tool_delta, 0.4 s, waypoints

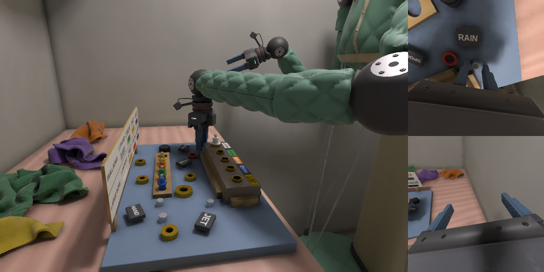R 115 23 1061, -91 37 18, 5 -34 94, 110. L -4 276 745, 0 100 0, 44 0 90, 29. Camera 322, 0 31 95, 100 -1 0

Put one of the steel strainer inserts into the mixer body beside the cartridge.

R500500500 L500500504500499498483
